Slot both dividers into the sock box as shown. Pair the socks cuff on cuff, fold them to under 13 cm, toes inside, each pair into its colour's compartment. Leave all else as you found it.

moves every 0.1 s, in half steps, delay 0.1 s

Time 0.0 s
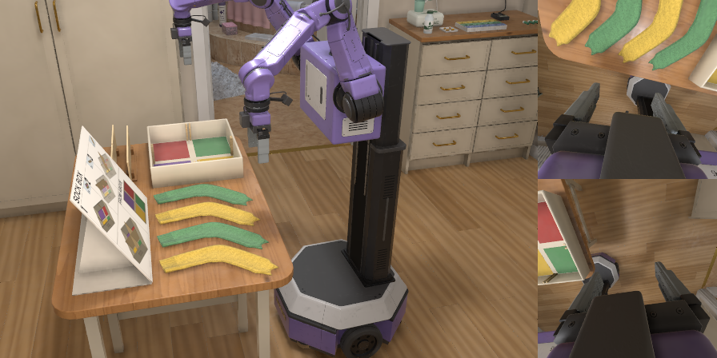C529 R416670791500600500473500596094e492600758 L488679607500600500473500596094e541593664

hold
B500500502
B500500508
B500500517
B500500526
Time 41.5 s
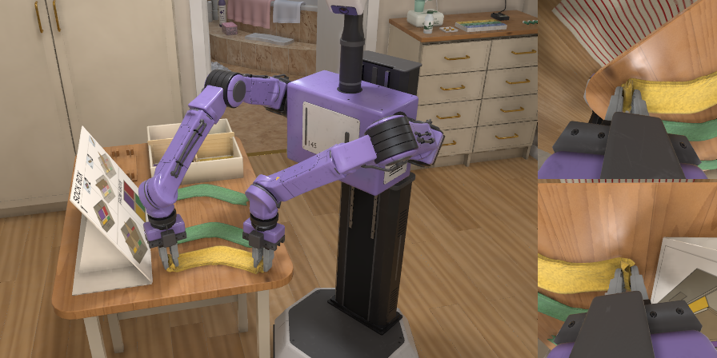C529 R432730550504600502408504461015e468632610 L491730548496600502414495551018e559630522

R514506506500500498493 L484506508500500498491
R514508506 L484506508500500500495
R512508506
hold
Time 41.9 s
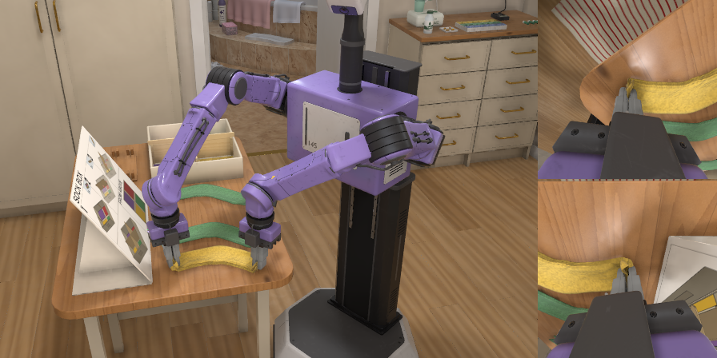C529 R434730551504600501408504461007e469630611 L488730549496600502414496551005e556630523

hold
L498506502
hold
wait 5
L496488502502494502500e508500494
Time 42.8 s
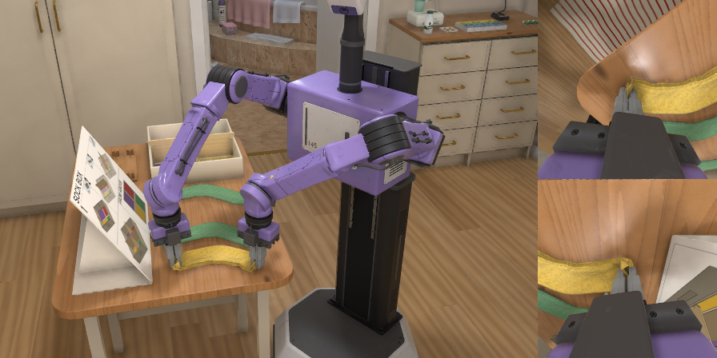C529 R435730551504600501408504461007e469630611 L488730549496600502414496551005e556630523

L490470506506488506500
L480450511508482512500
L470436517508480514500
L459434525508476516500
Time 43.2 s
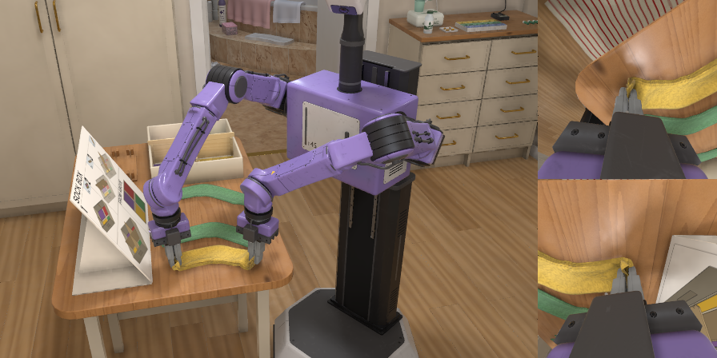C529 R435730551504600502408504461007e469630611 L486724551491599505411490544005e559628523

L447440531508476518500
L437454536506476518500e485484520
L429468536507476520500
L423484528507474520500
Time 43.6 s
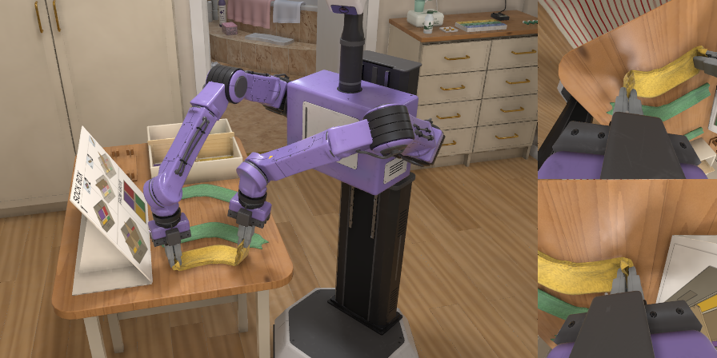C529 R434730551504600501408504461007e469630611 L477716556481598506407480532005e557625526

L416500518507474520500
L418518510507474522500
L422532506505474522500
L438542504505476522500e461516523
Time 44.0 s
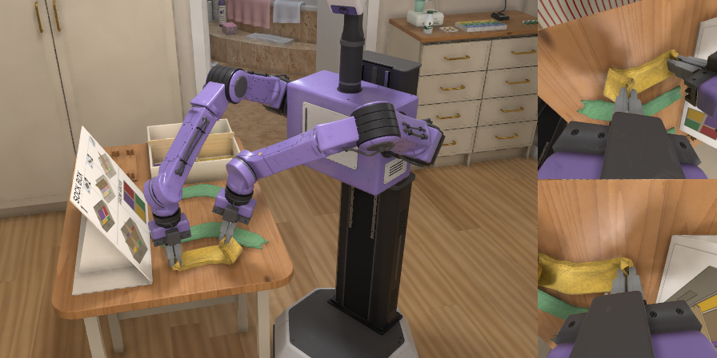C529 R434730551504600501408504460007e469630611 L464717558470595506407469518005e551626530

L454544501503478520500e465512523
L470544501502480516500e473506521
L480540501500484514521e477500523
Le484498516
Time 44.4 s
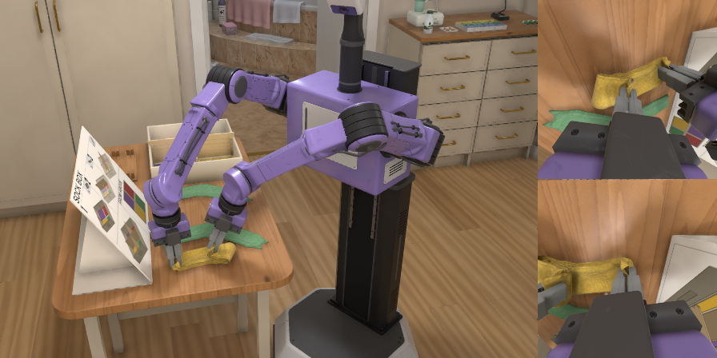C529 R434730551504600502408504460007e469630611 L458724559460592503409460507020e545627534

L496512500500494506500
L500502500
L504496498
L510482498
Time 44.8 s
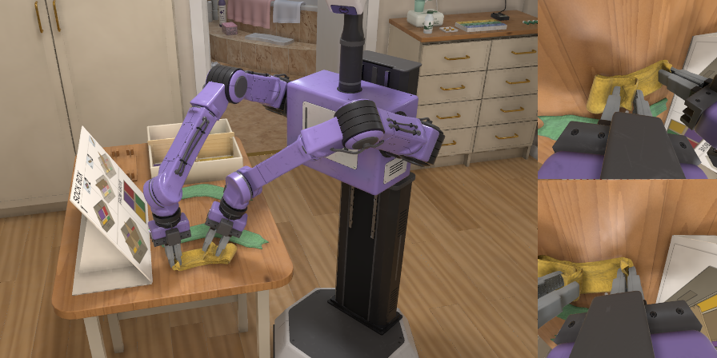C529 R434730551504600501408504460007e469630611 L457725559458591502410458504026e545626535

L516466498
L524452499500500498500
L532444499500502494500
L542444497500508484500
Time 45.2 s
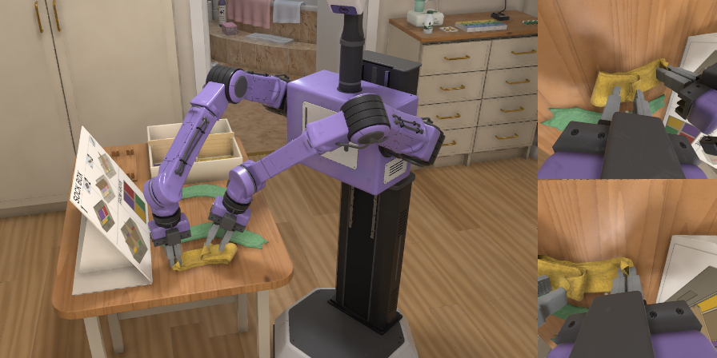C529 R434730551504600501408504460007e469630611 L460720558458591502409458504026e548623535

L548448499497514476500
L548456497497518472500
L540466499497516474500e520502483
L526478499500512482500
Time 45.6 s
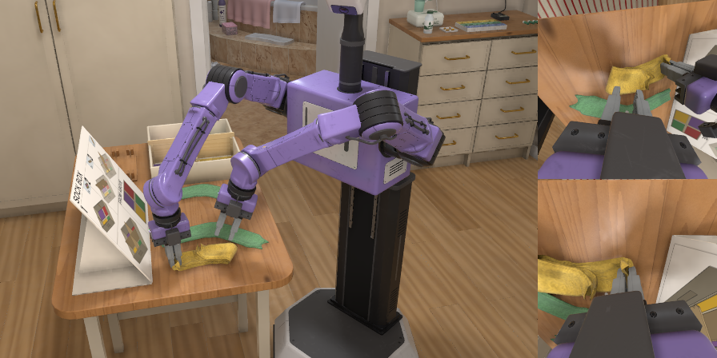C529 R434730551504600501408504460007e469630611 L467712558469595503406468511026e554620532

L514490500
L506496500
hold
hold
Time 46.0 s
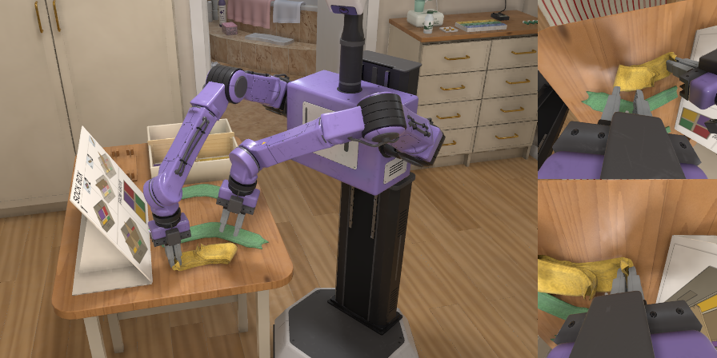C529 R434730551504600501408504461007e469630611 L470710558474597504405474515026e555620530

hold
R506488502502502496500 L512500488498504496540
R512468504504506492500 L525498471498510494540
R522446509506510486500 L547498451496516488540
R534430513508512482500 L564496436496522486538e551508463
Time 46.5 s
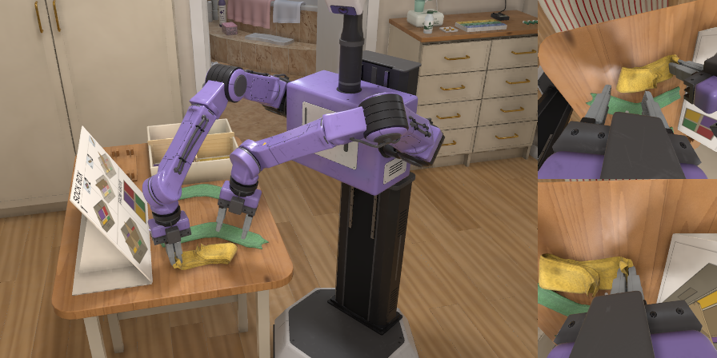C529 R435728552507600503408507462007e469629611 L472710556476597504405476518066e556620530

R549428521507512480500 L576494426494526482500e559510460
R563436526507512480500 L580494422494526482500e563512460
R575452528507514478500 L582494418494528482500e563510464
R583468528507514478500 L582494418493528480500e563510468
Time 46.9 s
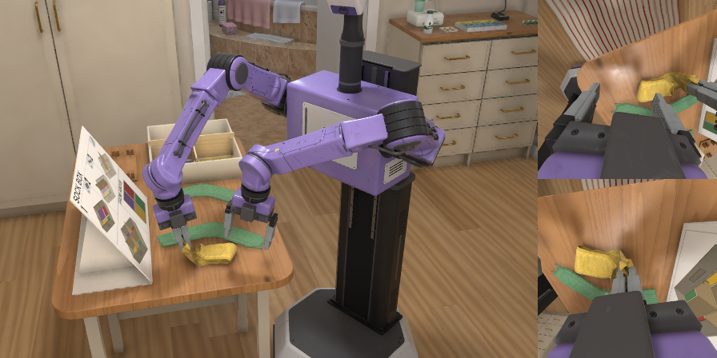C529 R444716556518598506407519470007e470621616 L485709543487599503407486533094e568622522

R589488524507514476500 L582494418493528480500e561508474
R589506520507514476500 L578494420494526482500e557508479
R578524516505514476500 L566494432494522484500e546506485
R564538512505514478500 L553496447496518488500e536506489
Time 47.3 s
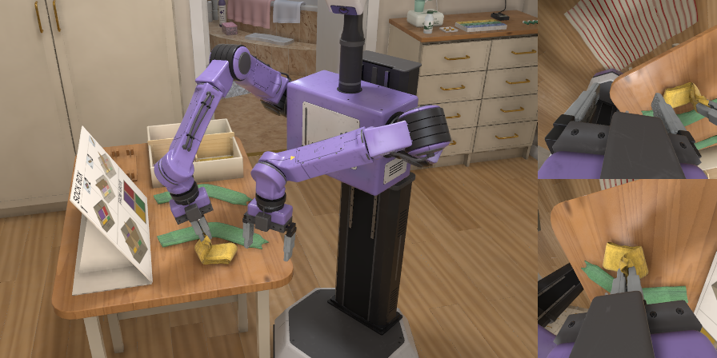C529 R458716559531595507408532478007e471617618 L498708530496600502412496546094e577623518

R544544509505514480500 L533498467496512490500e522504493
R528542505504512482519 Le510502498
R514528502
R506514502
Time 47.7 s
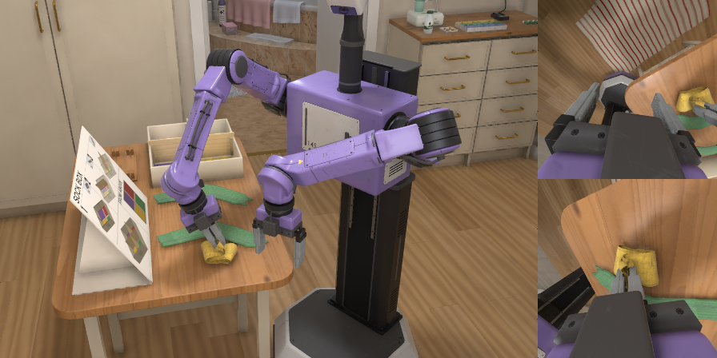C529 R464722560541591507410541485026e469621617 L502708526500600500414500551094e580624518

R500502500
R498494500
R490480498500500504500
R482466496498500508500
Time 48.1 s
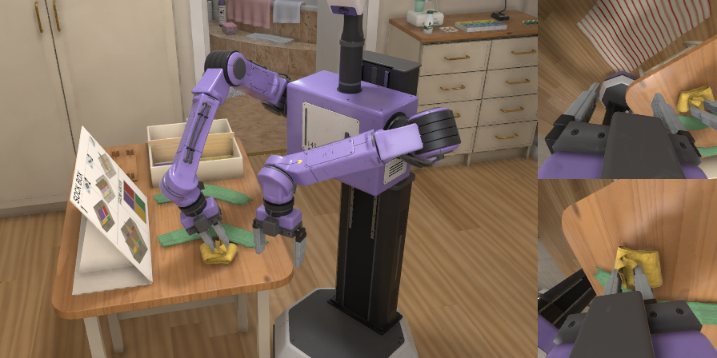C529 R464722560541591507410542485026e468621617 L502707526501600500414501551094e580624518

R476454497498498514500 L500500500
R476450497496496518500
R482460498495488520500
R488474498493478522500
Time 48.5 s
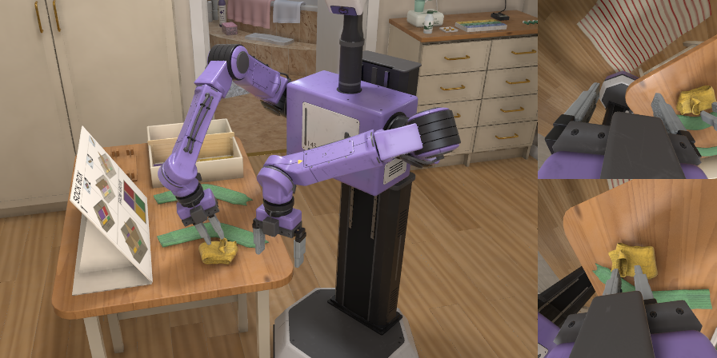C529 R460716559535594506408535484026e470617619 L502707526501600500414501551094e580624518

R494488498491470526500e544472499
R496494498491466528500e548472497
R498496498489464530500
R500496498489464530500e538472505
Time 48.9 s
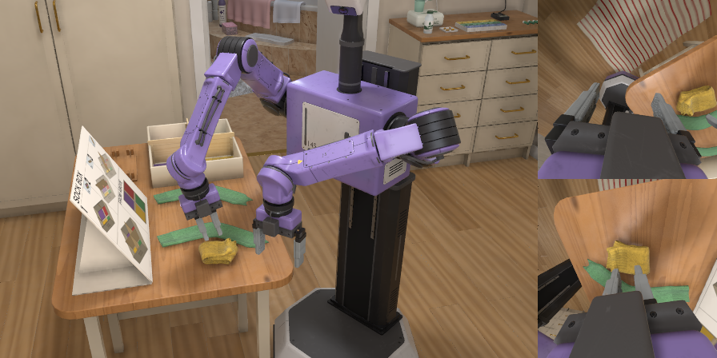C529 R459713559520598505408521468026e476613619 L502707526501600500414501551094e580624518

R500496500489462530500e528474513
R500498498489462528540
R500498498491458520540e506484516
R500498498494456512540
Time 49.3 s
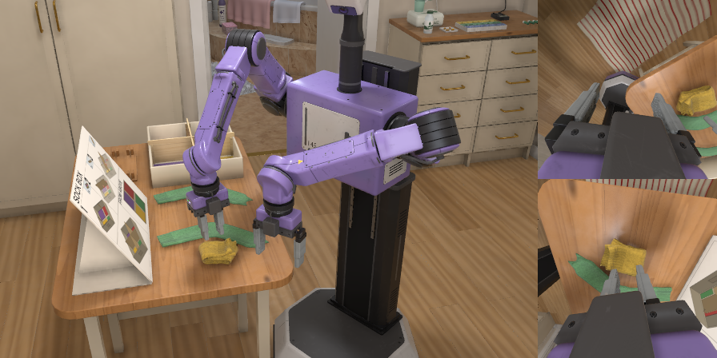C529 R459713559502600501416502446062e482608621 L502708526501600500414501551094e580624518

R502500498498454504532
R502500500500452502500
R502502500500452500500
R502502500500452500500
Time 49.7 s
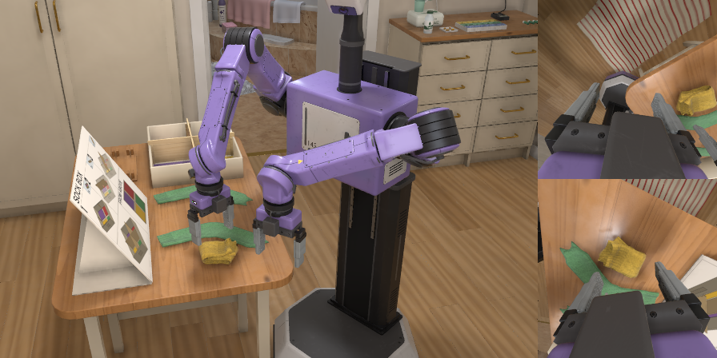C529 R459713559500600500432500426094e480608623 L502708526501600500414501551094e580624518

R502502500500450500500
R502502500500450500500
R502502500500450500500
R502502502500452500500
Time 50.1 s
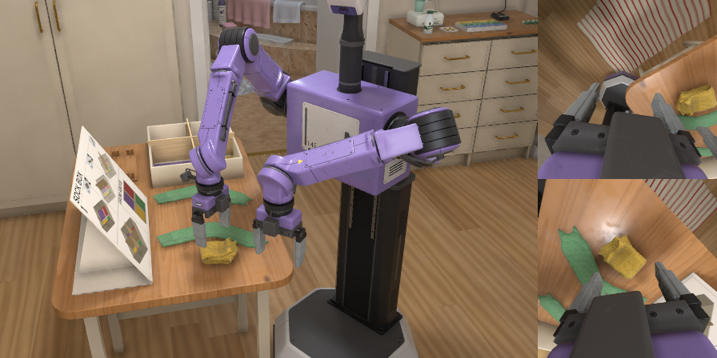C529 R460713558500600500455500411094e476608624 L502708526501600500414501551094e580624518

R502502502500452500500
R502502502500452500500
R502502500500454500500
R502502500500456500500
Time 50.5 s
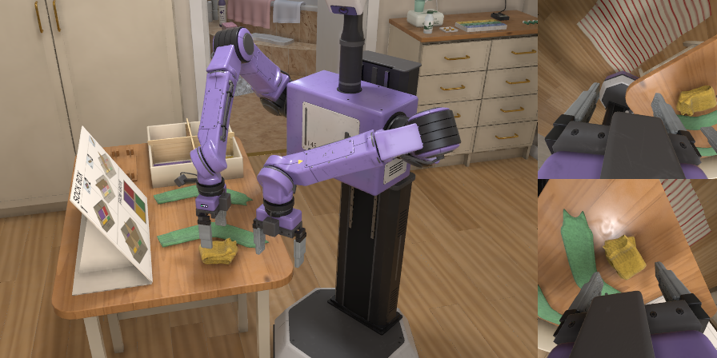C529 R460714559500600500480500402094e473609625 L502707526501600500414501551094e580624518

R502500498500464500500
R502500500500472500500
R500500500500482500500
hold
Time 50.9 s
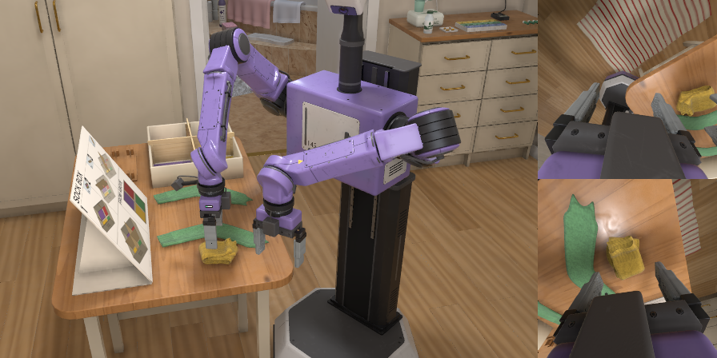C529 R460714559500600500497500400094e471610626 L502708526501600500414501551094e580624518

R500500500
hold
hold
R508518504500494500500
R514536508500486500500
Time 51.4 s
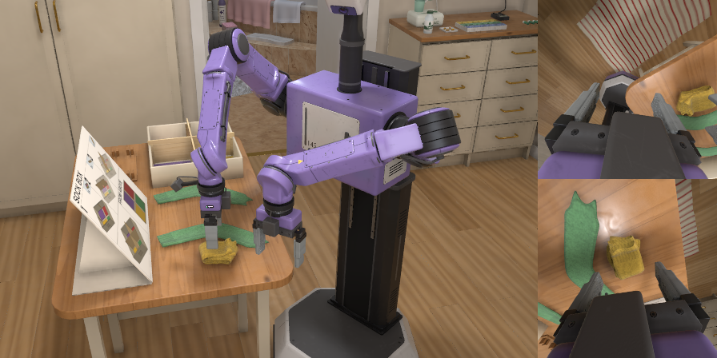C529 R460714559500600500499500400094e470610626 L502708526501600500414501551094e580624518

R514558510
R510568506
R506572504500496500500
R502564502
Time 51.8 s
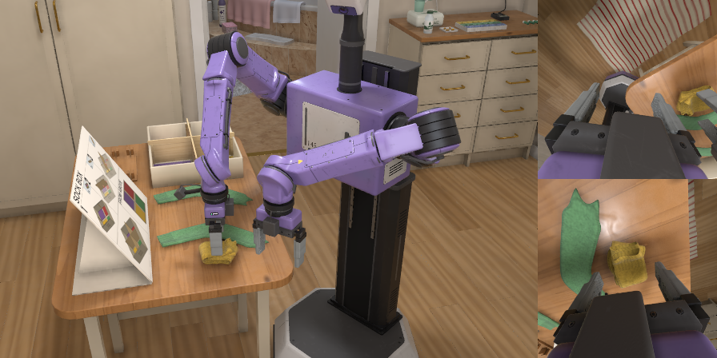C529 R462722560500600500505500400094e469614623 L502707526501600500414501551094e580624518

R502552502
R500536502
R502522500
R500510500498500500460
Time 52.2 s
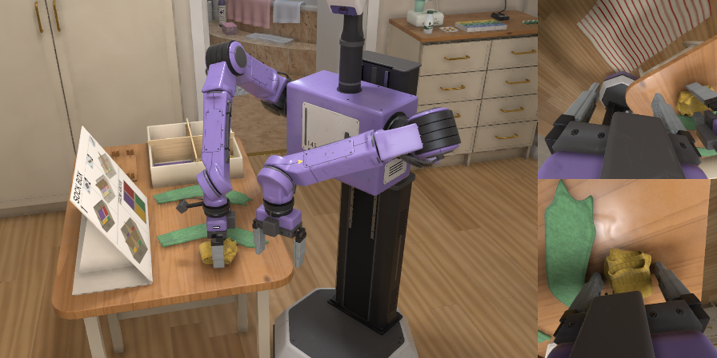C529 R462731560500600501506501400094e469618620 L502708526501600500414501551094e580624518

R498504500498500500460
R496502500500500500460
R496502500500500500490
R496502500500500500490
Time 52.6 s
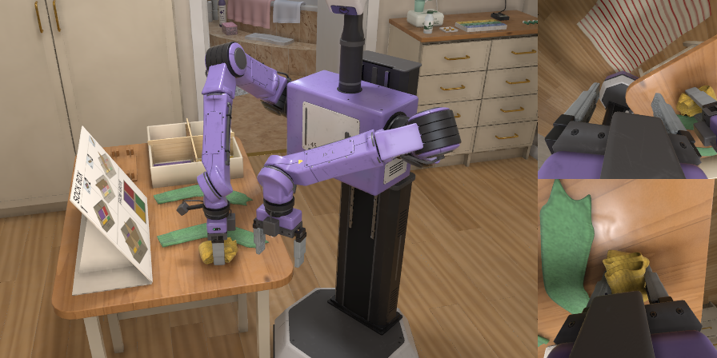C529 R462731560500600500506500400040e468618620 L502707526500600500414501551094e580624518

R498502498500500500490
R498502498500500500490
R498502500500500500490
R498502500500500500490
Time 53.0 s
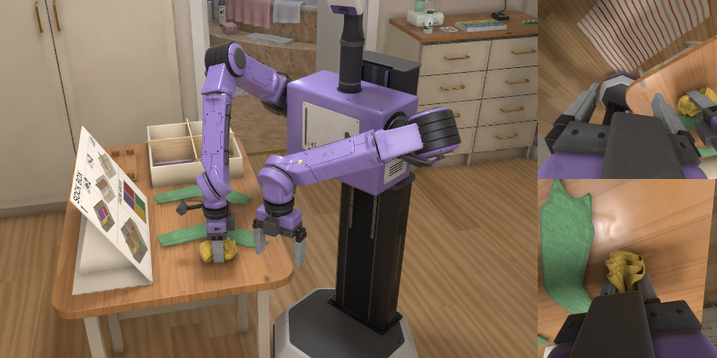C529 R462731560500600500506500400032e468618620 L502707526500600500414501551094e580624518

hold
R500502498500500500490
hold
R500502500
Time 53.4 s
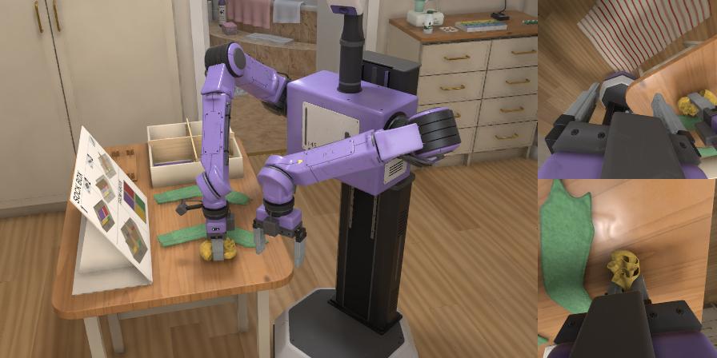C529 R462731560500600500506500400016e468618620 L502707526501600500414501551094e580624518

hold
R500502500500500500496
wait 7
R500482504
R498462510
R499436520
R497418530500502500500
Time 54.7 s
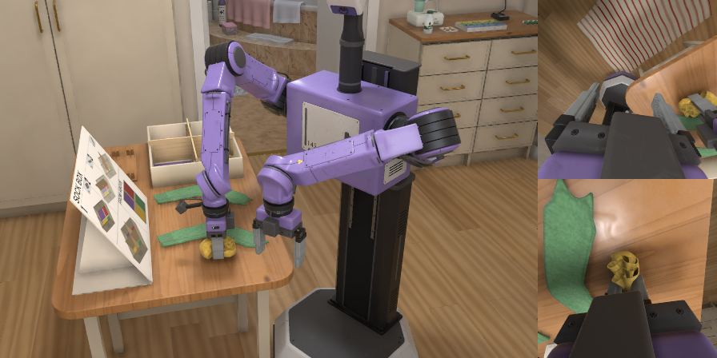C529 R462728561500600500506500400016e468615623 L502708526501600500414501551094e580624518

R497408548500512500500
R496410566500524500500
R494416584500534500500
R492424592502540498500
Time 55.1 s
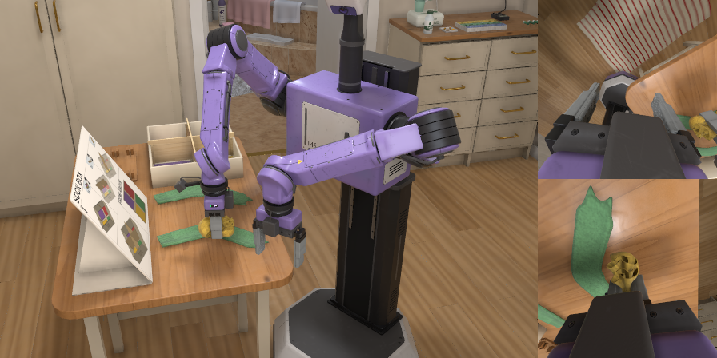C529 R461716567500600499501499400016e470607631 L502708526501600500414501551094e580624518

R494438582502536498500
R496452566502530498500e528460561
R497472540
hold
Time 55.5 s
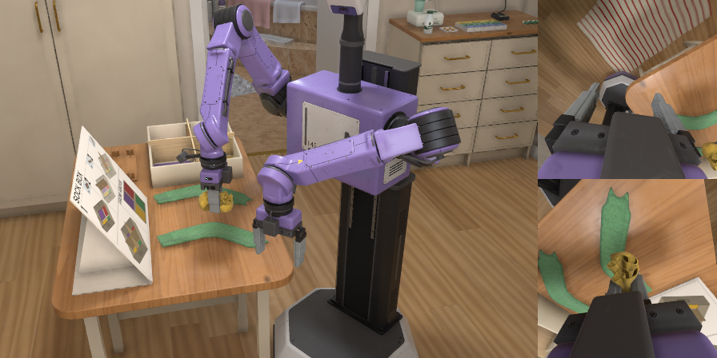C529 R460704581500600500481500402016e475597646 L502707526501600500414501551094e580624518

hold
hold
hold
R500498502
hold
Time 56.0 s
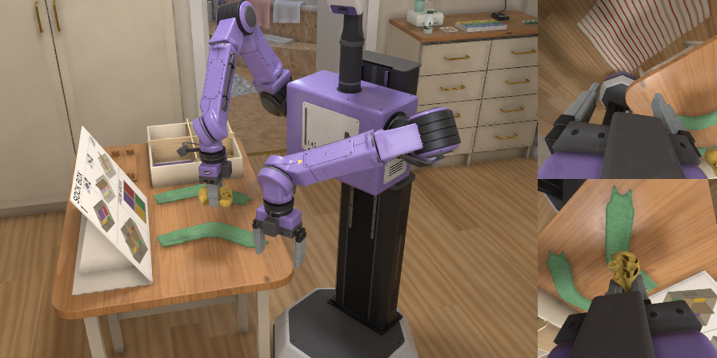C529 R460703582500600500478500402016e475596646 L502708526501600500414501551094e580624518

hold
R500500500500502500500 B500500499
B500500497
B499500494
B499500491
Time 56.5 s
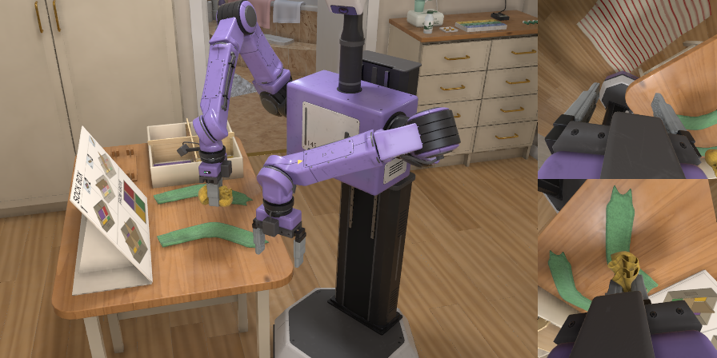C529 R460703583500600500477500403016e475596647 L501708526501600500414501551094e579624518

B499500488
B499500487
B499500485
B499500484
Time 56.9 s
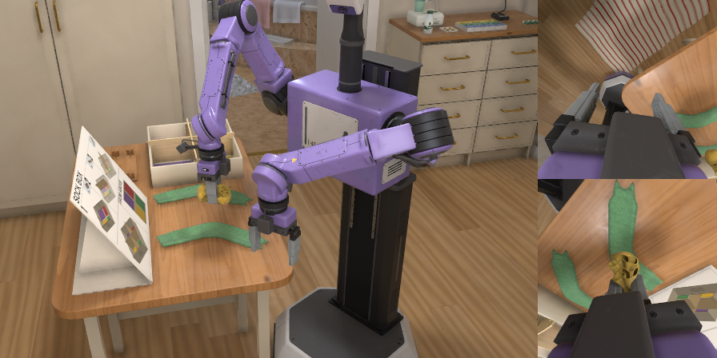C529 R458703587500600500474500404016e476596651 L498708529501600500416501554094e575624517

B498500483
B498500483
B498500483
B499500484
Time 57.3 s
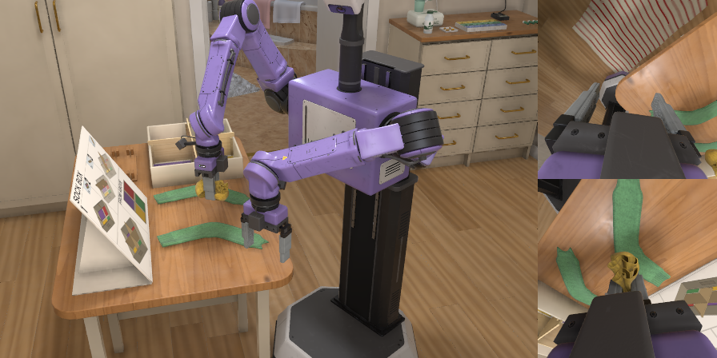C529 R456703592500600500469500405015e478596655 L493707533501600500419501559094e569624517

B499500485
B499500485
B498500487
B499500489
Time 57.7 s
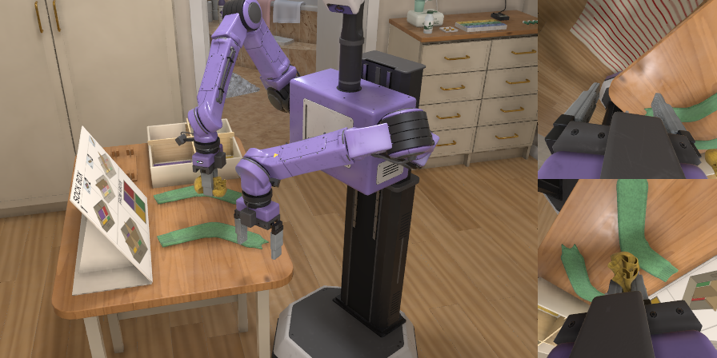C529 R455703598500600500465500407015e479596659 L489708536501600500422501562094e564624517

B499500491
R500500500 B499500493
B499500496
B500500497
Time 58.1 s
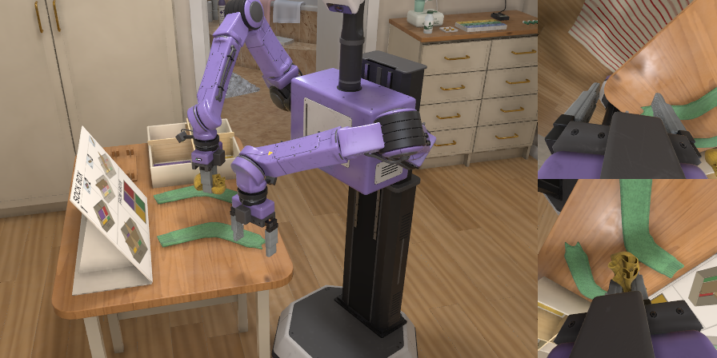C529 R454703601500600500462500407015e480596661 L487708538501600500423501564094e562624518

B499500487
B497500470
B496500453
R498500506 L498498506 B495500444
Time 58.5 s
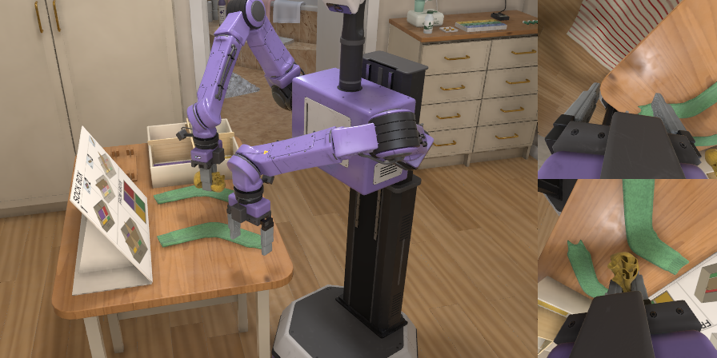C529 R454703605500600500459500409015e481596665 L483708541500600500426500567094e558624518

B495500445
B496500456
B497500474
R502500496
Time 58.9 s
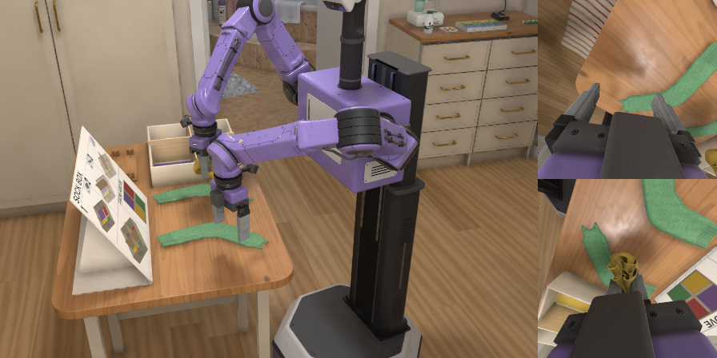C529 R451703625500600500444500417015e489596680 L470707558501600499438501579094e539624522

L502500494
hold
hold
hold
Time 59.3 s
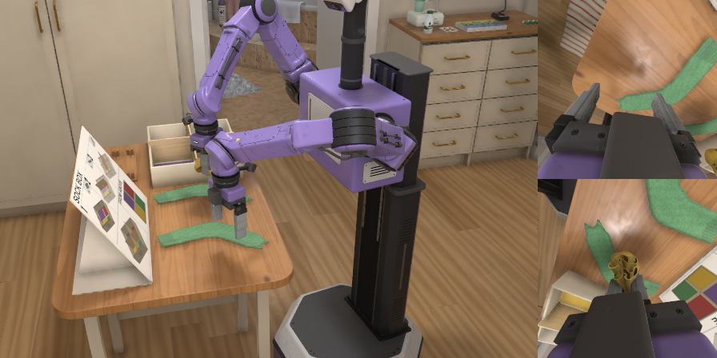C529 R452704625500600500444500417015e489596680 L470707558500600500438500579094e540624521

hold
hold
R500500518500506500500
R499500538500514500500
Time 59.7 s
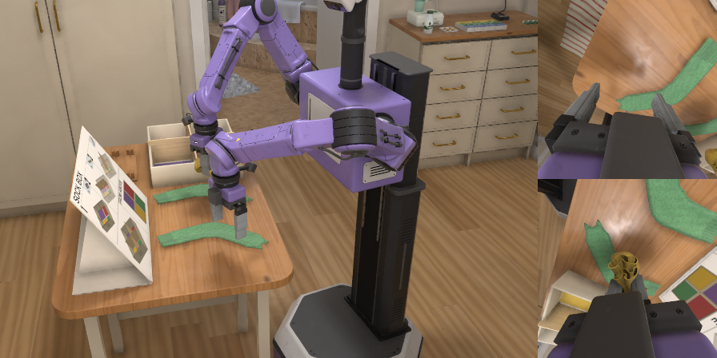C529 R452704625500600500444500417015e489596680 L470707558500600500438501579094e540624521

R500500570500526500500
R498498596500536500500
R499498616500544500500
R499498622500546500500
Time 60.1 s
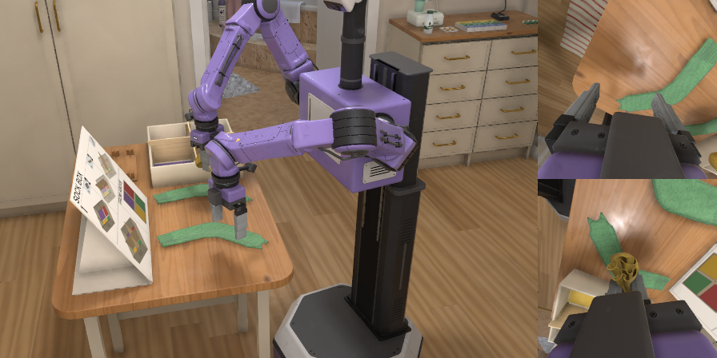C529 R451703637500600500433500426015e493594687 L470707558500600500438501579094e540624521

R501500606500540500500
R502500586502532500500
R504500570502526498500e498512584
R504500562502522498500e462554655
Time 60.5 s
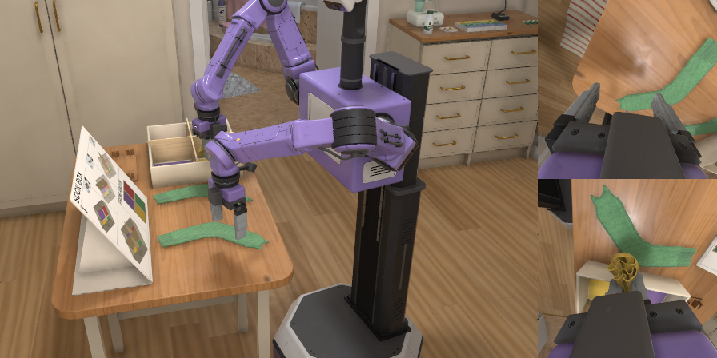C529 R451703653500600499419500442015e498592696 L470707558500600500438501579094e540624521

R502500560500522498500e437608714
R496502564500522500500e434660730
R492500564502524504500e445702715
R492500564502526504500e465728681
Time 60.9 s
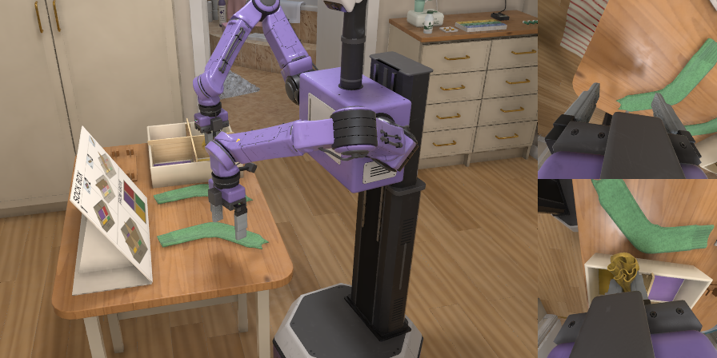C529 R452703663502600499413502451015e488612730 L470707558500600500438501579094e540624521

R492500566502528504500
R494500574502530504500
R494500582502532502500
R494500580502530502500e535718535
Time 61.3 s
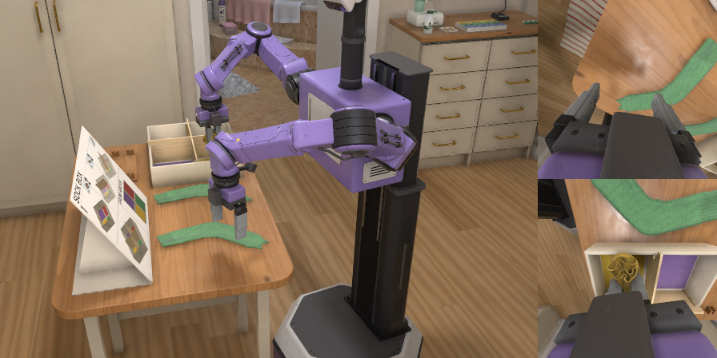C529 R451703673501600499407501464015e487653751 L470707558500600500438500579094e540624521

R494502572502526502500e542650517
R497502554504520502500e534580507
R499500534e522538505
Re510512504
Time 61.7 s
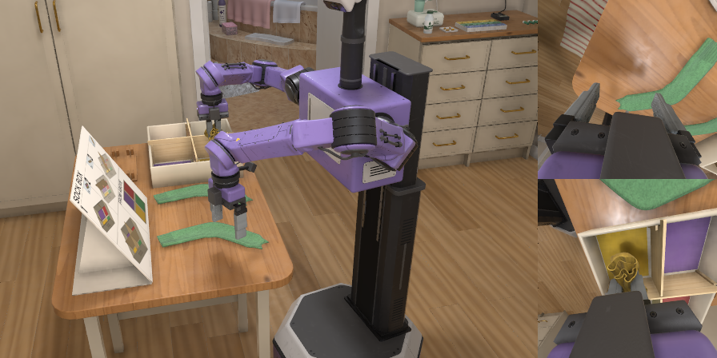C529 R451703683500600499403500476015e492671752 L470707558500600500438501579094e540624521

R500500508
hold
hold
hold
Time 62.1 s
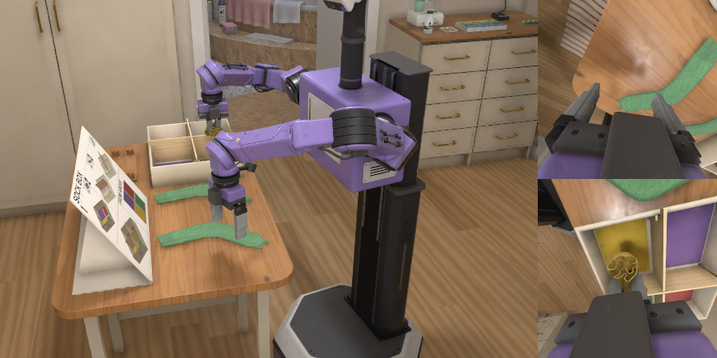C529 R451703685500600500402500479015e493673753 L470707558500600500438501579094e540624521

hold
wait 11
R506516500e510506506
R510538502e518516506
R510566502e526524507
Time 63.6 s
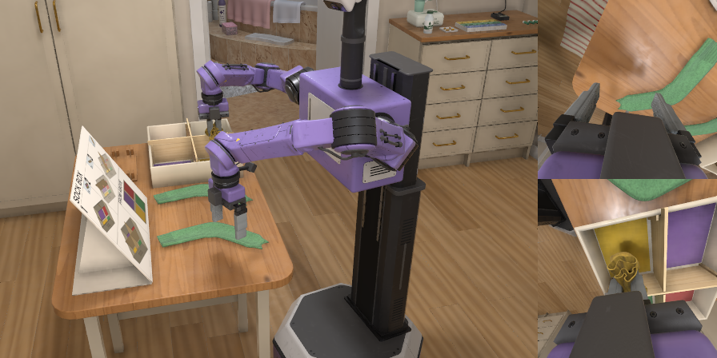C529 R451706685500600500402500479015e494674753 L470707558500600500438501579094e540624521

R508586502e530530507
R504596502
R502594500
R502578500
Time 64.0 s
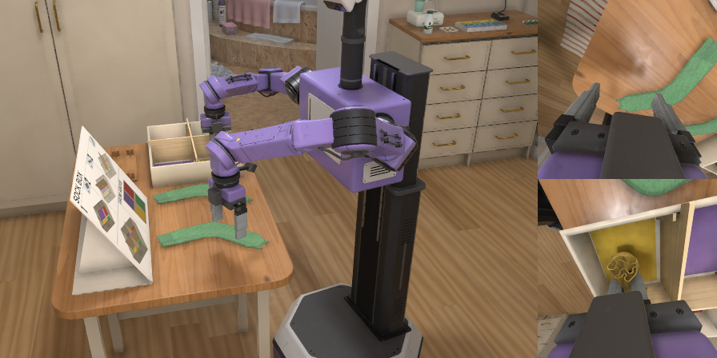C529 R452720685500600501402500479015e498678754 L470707558500600500438501579094e540624521

R502560500
R500542500e514528496
R500530500498500500517e512524496
R498518500
